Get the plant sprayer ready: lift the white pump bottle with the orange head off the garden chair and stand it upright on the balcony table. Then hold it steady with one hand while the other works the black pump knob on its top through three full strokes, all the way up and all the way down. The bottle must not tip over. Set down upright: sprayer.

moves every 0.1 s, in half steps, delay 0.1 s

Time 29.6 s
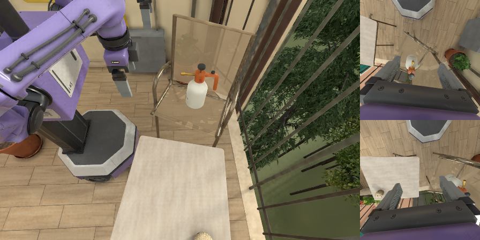C559 R464601343500600500496500600094e413561278 L472601422500600500496500600094e412560479

hold
R494500494501504503500 L513512498502496494500
R486500485504512508500e504522476 L534532495502490488500
R476500472508520513500e505536462 L558556491504482478500
R469502461511528517500e501548449 L576572489506478472500
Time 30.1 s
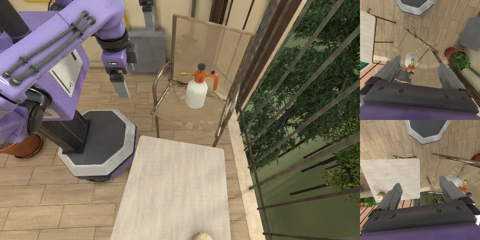C559 R463601341498600501500499600094e413562277 L475604422505600501492499600094e413560479

R465502456512532519500e491548448 L588582487508474467500
R464500453513534522500 L591584488506472464500
R466498458512532519500 L591584488507472462500
R470500464511526517500e487544459 L593584489507472462500e544512467
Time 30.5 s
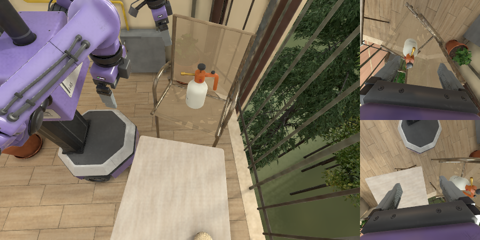C559 R457601334487599511520492598094e412571268 L491619419523597508476498597094e419563476

R479500476506518513500e496536471 L591586488507474462500e547514457
R490500486504510508500 L591586488507474462500e550516448
L591584490507474462500e550518437
L591582490507472462500e551522427
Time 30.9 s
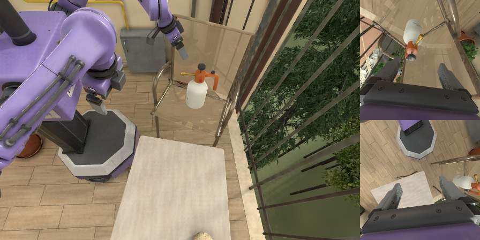C559 R454601329482597517531489594094e411577262 L507634417541589518460500592094e427565468

L584576492506474466500
L574566490504478470500
L551546493504484478500
L527524497
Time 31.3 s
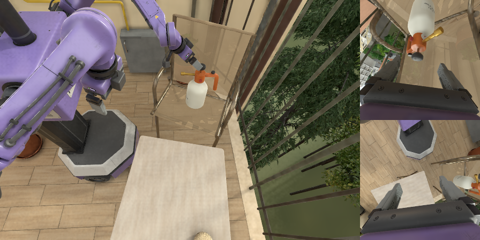C559 R454601329482597517531489594094e411577262 L521647416554579528447506585094e436569455

L509508499500498494500
hold
hold
L501502503
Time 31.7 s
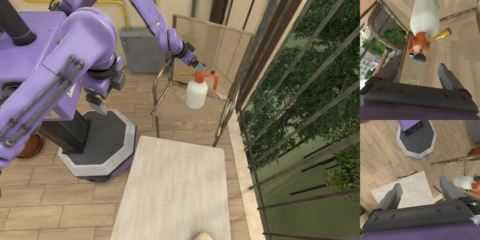C559 R453601329482597517531489594094e411577262 L523649415557577530446508584094e438571452

L511520506
L522544510e522528497
L531568513e532544494
L537580515e534552493
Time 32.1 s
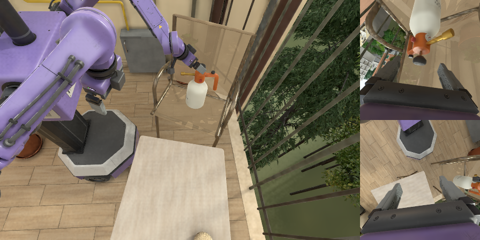C559 R453601329482597517531489594094e411577262 L526654416557577530446508584094e439573451

L533574516e529548491
L527560514e524542494
L520544509
L514532507
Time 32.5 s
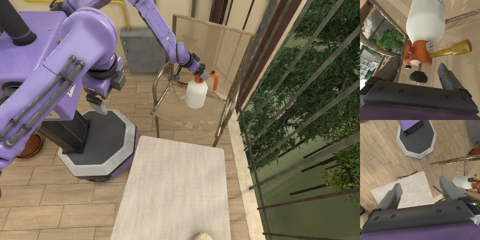C559 R453601329482597517531489594094e411577262 L531666419556577530445508583094e445581450

L509520503
hold
L500502500
hold
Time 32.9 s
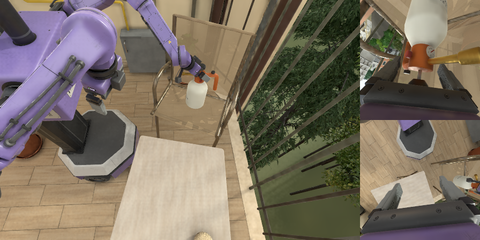C559 R453601329482597517531489594094e411577262 L533670420557577530446508584094e446584449

hold
R499500502500500500460 L500498500500500500460
R499500502500500500460 L500500500500500500460
R500500500500500500475 L500500500500500500460
L500500500500500500460
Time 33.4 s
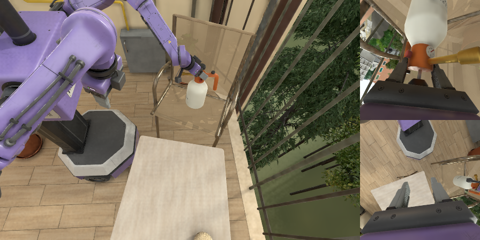C559 R453601330482597517531489594054e411577262 L533670420557577530446508584054e446584449

L500500500500500500490
R500500500 L500500500500500500490
L500496500500500500490
L501480498
L498460495500502500500
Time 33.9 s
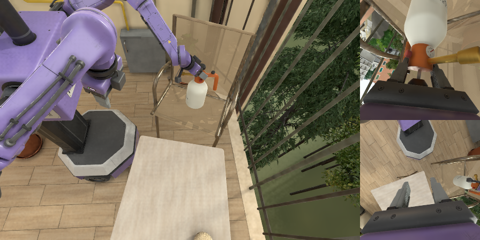C559 R453601330482597517531489594052e411577262 L533670420557577530446508584055e446584449

L493424483501508498500e480464514
L486396467499514496500e472452520
L476376447498522495500e468446518
L472376430499528496500
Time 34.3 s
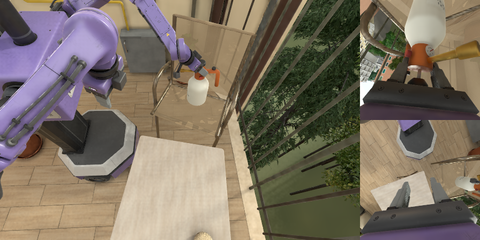C559 R454601330482597517531490594052e411577262 L531658416558577527450507587055e444580451

L470378417499532496500
L467384414499532496500
L465394407500536494500e474466501
R499500497500502500500 L461408401498540493500
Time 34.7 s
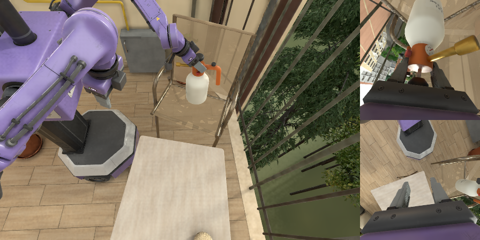C559 R454602330482597517531490594052e411577262 L526639402562577516468506594055e438571452

R507510481503508503500 L456434395498544493500
R520522462506514508500 L455458393501544492500
R532536439510522514500 L453476392501546492500e502500488
R542544424510530519500 L452486392502546494500
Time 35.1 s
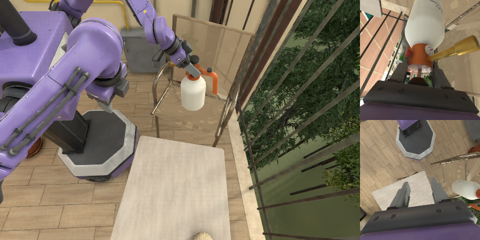C559 R456604326480596520537489592052e410579260 L519630384567574499494507600055e435567451

R547550415512534519500 L453490394499546496500
R550550414512534519500 L450490395499546496500
R550550412514534520500 L450490395499546496500e514514479
R550550412512534521500 L448490395501546496500e518518479
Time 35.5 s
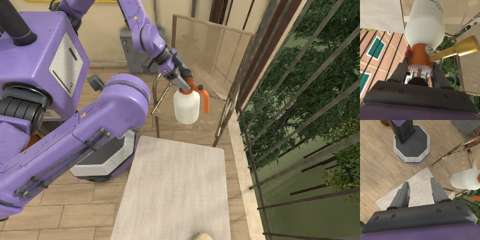C559 R465613311473591533556487582052e409587256 L511629365565573480523506597055e436568448

R552550414512534521500 L450490395500546494500e519522475
R552550414512534521500 L450490395500546494500
R552550412512536519500 L448490397500546494500
R552550412512536519500 L446492396499546496500
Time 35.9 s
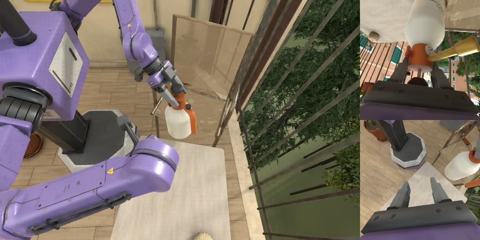C559 R475622295470583546574490567052e410592254 L503629346559572464549503587055e440572444

R552550412512536519500 L443494391499546496500e520532456
R553552417512534519500 L442500388499544496500e521540448
R547562434510532519500 L439506385499542496500
R537572456511530517500 L440510388499540497500
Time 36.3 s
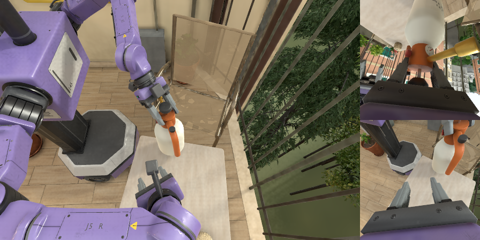C559 R484631279471575559587496548052e415594256 L493630326548572450572501570055e443578435

R515570493507520511500 L447508405499534497500
R498560518502510505500 L458504428497524497500
R491536526 L474498459497514497500
R493514519500502500500 L484494484e503510486
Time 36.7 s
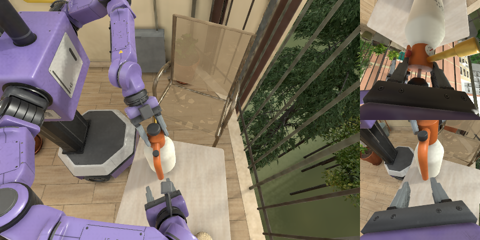C559 R487644278473571565592500538052e419599257 L485633309538571441584500555055e444584424

R497500508
hold
hold
hold
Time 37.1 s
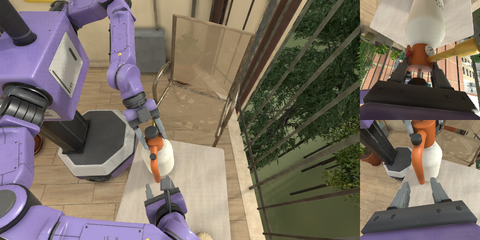C559 R487645279473570566593500538052e418600256 L484633308537571441585500553055e444585422

hold
R497496503 L499490504
R495496502 L497488503
hold
hold
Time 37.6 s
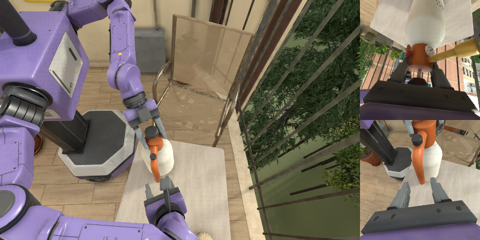C559 R486645279473570566593500538052e418600256 L484633308537571441585500553055e444585423

hold
L499492504
hold
R496508511500498500500 L499500504
R491526526500496500500 L498514499503500503500
R485544541 L499526497507500505500
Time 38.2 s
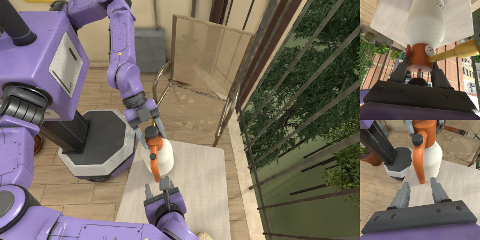C559 R486645279473570566593500538052e418600256 L484633308537571440585500553055e444585423

R481554546500496500500 L499528497507500505500
R483550543501496498500 L499522497505500504500
R485538535501496498500 L498514499
R491524525 L497506501502500501500
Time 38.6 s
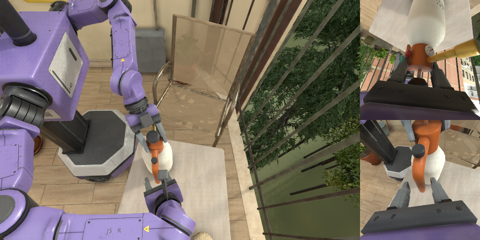C559 R484654287471570565591500541052e416603254 L484639307535575444585500553055e444588420

R495512513498498499500 L497500503500500500500
L499500504
R499500502
hold
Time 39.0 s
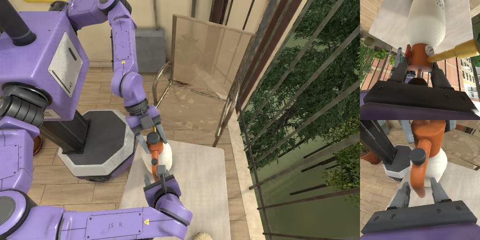C559 R483657290471571564591500542052e416604254 L484640307535575444585500553055e444589419

hold
hold
hold
R502500501
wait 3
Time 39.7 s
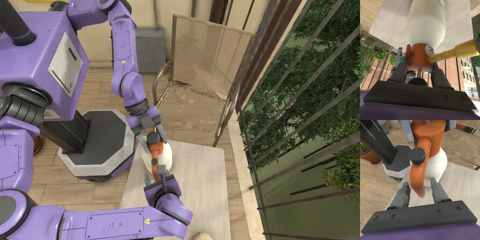C559 R483657290470571564591500542052e416604254 L484640307535575444585500553055e444589419

R499498502500500500460 L500506500504500501513
R499498502500500500460
R500500500500500500462
L499502502500500500500
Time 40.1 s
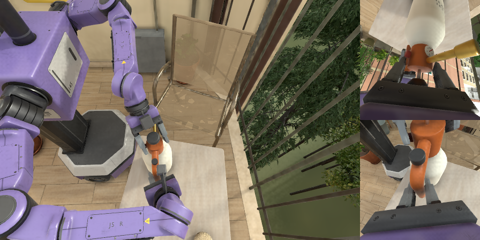C559 R483657290470571564591500542026e416604254 L484641307534576445585500553068e444589418

L499498502
L500480500496498499500e500494506
L500462500493494495500e497482509
L498448499490492492500e493474513
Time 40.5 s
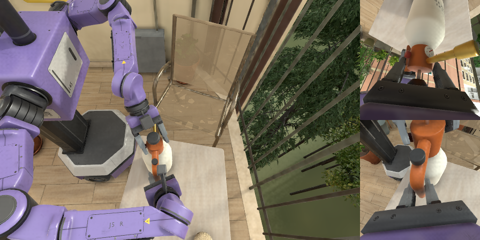C559 R483657290470571564591500542026e417604254 L484640307534576445585500553068e444589418

L498446499490492492500e490470511
L499462497491496495500e491476507
Le497488503
hold
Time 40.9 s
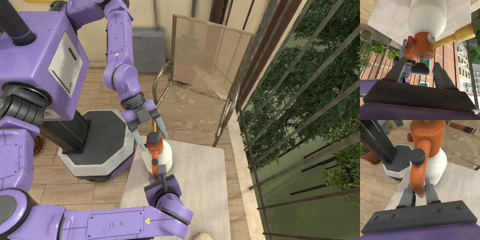C559 R483657290470571564591500542026e417604254 L484632307540571442582500557068e443584420

hold
hold
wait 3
L502502501
hold
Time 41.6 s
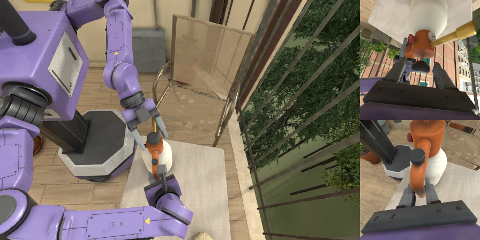C559 R483657290470571564591500542026e417603254 L484631307540571441582500557068e443584421

hold
hold
L500500500500500500460
L500500500500500500460
L500500500500500500460
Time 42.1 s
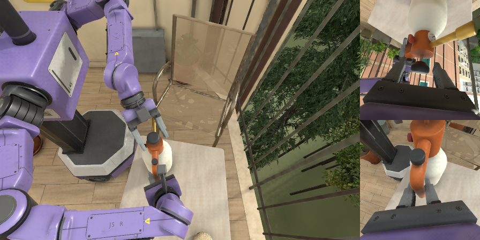C559 R483657290470571564591500542026e417603254 L484631307540570441582500557066e443584421

L501500498500500500460
L499496497
L498478499
L500452500
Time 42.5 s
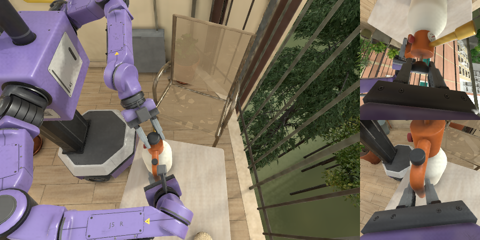C559 R483657290470571564591500542026e417603254 L484631307540571442582500557040e443584421

L500418500e489480500
L500396500e486476497
L500396500e486478497
L500416500
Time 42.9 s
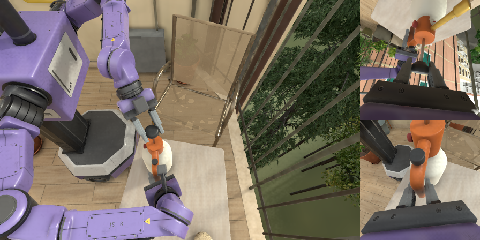C559 R483657290470571564591500542026e417604254 L484617307540571442582500557040e441581420

L500446500
hold
L500510500
L500542500
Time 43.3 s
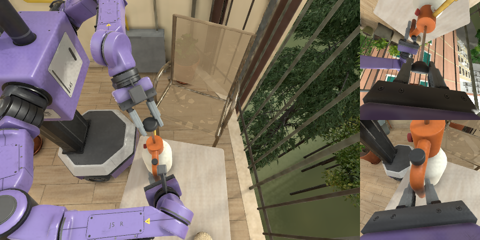C559 R483657290470571564591500542026e417604254 L484609307540571442582500557040e440578420

L500580500e513518505
L500602500e516526502
L500600500e515528499
L499582502502500501500e511524498
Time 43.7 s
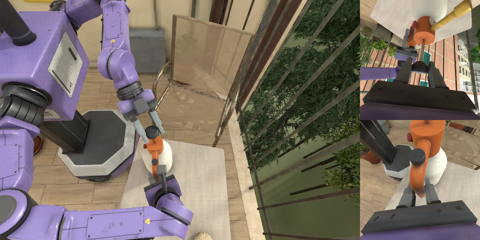C559 R483657289470571564591500542026e417604254 L484623307540570441582500557040e441581421

L497552501
L499522502
L500486500
L500452500
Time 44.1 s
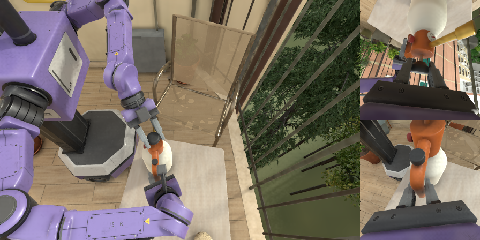C559 R483657290470571564591500542026e416604254 L484631307540571442582500557040e443584421

L500414500
L500392500e486474497
L500396500e487478495
L500416500
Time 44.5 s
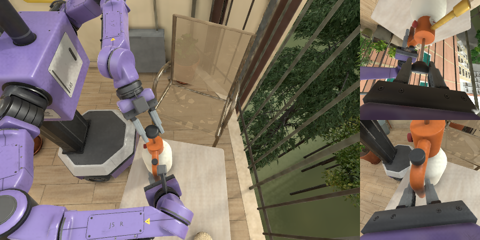C559 R483657290470571564591500542026e417604254 L484617307539571442582500557040e441581420

L500446500
L500474500
L500510500
L500542500
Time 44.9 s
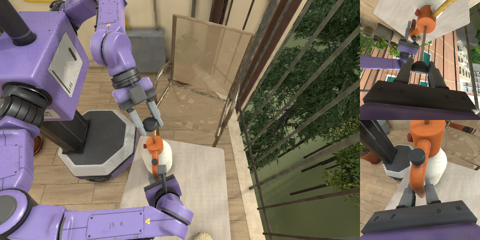C559 R483657290470571564591500542026e417604254 L484609307540571442582500557040e439578419

L500580500e514520507
L500602500e518528504
L500600500e515528501
L499580502e511520500
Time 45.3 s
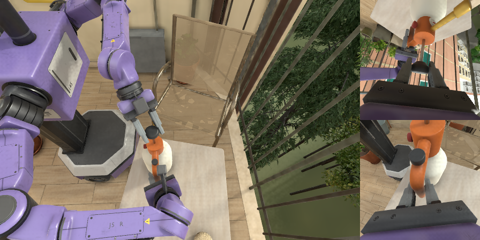C559 R483657289471571564591500542026e417604254 L484623307540570442582500557040e441581421

L497550501e506512496
hold
L500486500
L500454500
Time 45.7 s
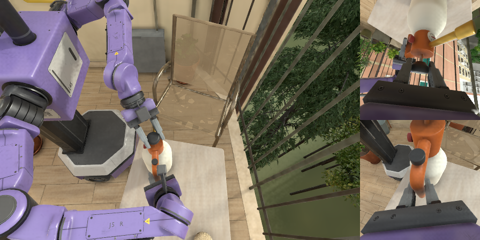C559 R483657290470571564591500542026e416604254 L484631307540571442582500557040e443584421

L500414500
L500392500e486474497
L500394500e487478495
L500414500
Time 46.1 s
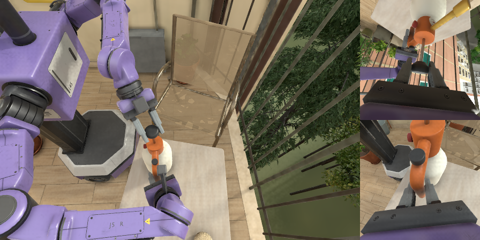C559 R483657290470571564591500542026e417604254 L484617307540571442582500557040e441581420

L500444500
L500474500
L500510500
L500542500
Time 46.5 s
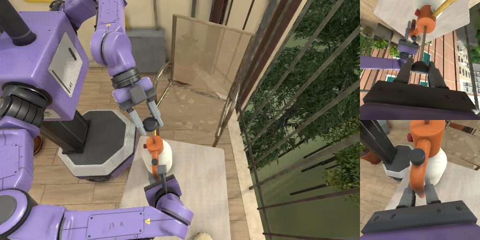C559 R483657290470571564591500542026e417604254 L484609307540571442582500557040e439578419

L500580500e514520507
L500604500e518528504
L500600500e515528501
L499580502e511522500
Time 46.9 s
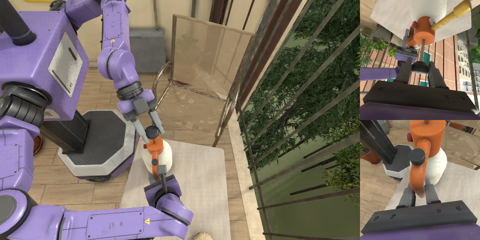C559 R483657289471571564591500542026e417603254 L484623307540570442582500557040e441581421

L499550502
L500528500
hold
hold
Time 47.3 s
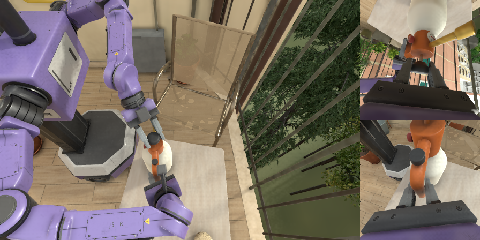C559 R483657290471571564591500542026e416604254 L484631307540570441582500557040e443584421

hold
R499500502500500500530 L501504498500498500530
hold
hold
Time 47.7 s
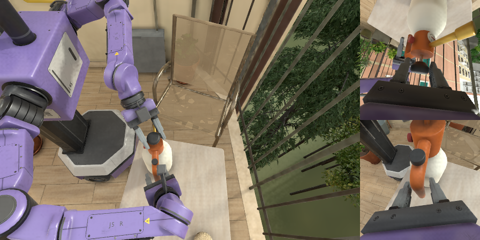C559 R483657290470571564591500542056e417604254 L484632307540570442582500557063e443584421

hold
R503490492 L493484508
R509478482 L487460519
R515462465 L478430532
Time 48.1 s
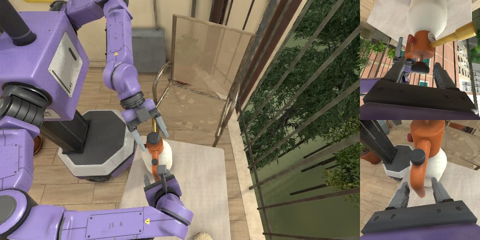C559 R483657289470571564591500542056e416604254 L484631307541570442582500557070e443583420

R521448454 L469406544e489454549
R524442449 L466396549e486454552
R524442451 L466398547e484458550
R518456462 L474420537502502501500
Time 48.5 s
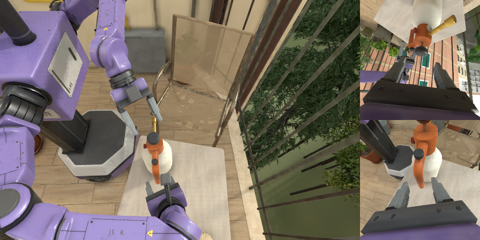C559 R487648281471571564591500542056e420600256 L479615315541570442582500558070e441576428

R510474478 L484452520
hold
hold
L500500500
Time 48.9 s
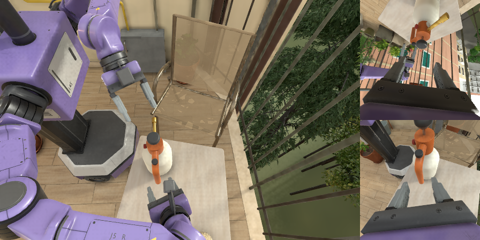C559 R489643277471571564591500542056e423598259 L476606319540571442582500557070e439571433

R499500502
R496496488500506500500
R491490461500520500500
R484484437500532500500
R482480426500538500500
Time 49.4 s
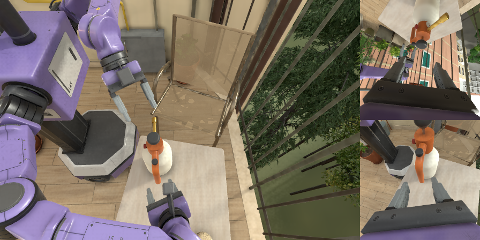C559 R488643275473571565593500538056e421598258 L476607319540571442582500557070e439571433

R485482440500532500500
R491490465
hold
hold
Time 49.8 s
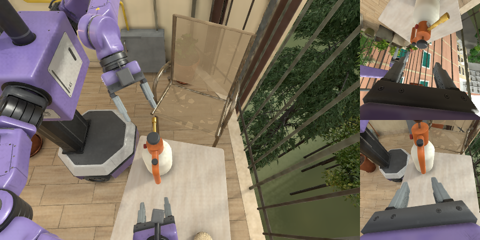C559 R485640264487571569598500519056e414600253 L476607318540571442582500557070e439572433

hold
hold
hold
hold
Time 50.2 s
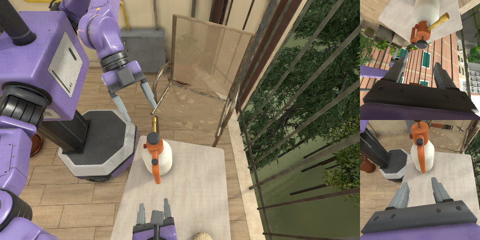C559 R485640264487571569598500519056e413600253 L476607319540571442582500557070e439571433

hold
hold
hold
hold
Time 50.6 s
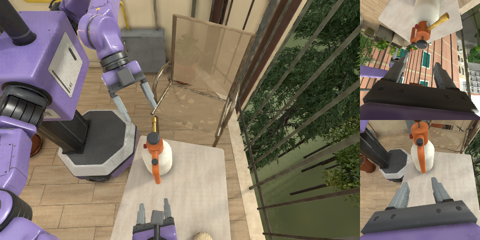C559 R485640264486571569598500519056e414600253 L476607319540571442582500557070e439571433

done
